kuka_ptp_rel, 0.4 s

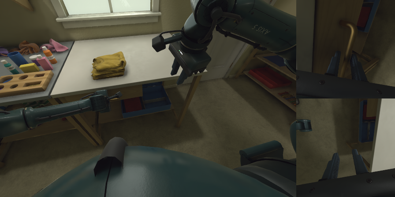R joints 93 52 -69 128 -88 105 -25, 382 -188 989, 26 -1 -97, 95 17 25, 31. L joints 69 29 -101 90 23 -59 -2, 586 110 717, 70 -1 -71, -71 0 -70, 24. Torso joints 300. Base. Head -14 48. Camera 105 -19 1226, 64 -16 -75, -24 -97 0

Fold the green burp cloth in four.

L: PTP_REL {A1 0.18, A2 0.46, A3 0.05, A4 1.29, A5 -0.05, A6 -0.79, A7 0.22}
L: GRIP(27.7)
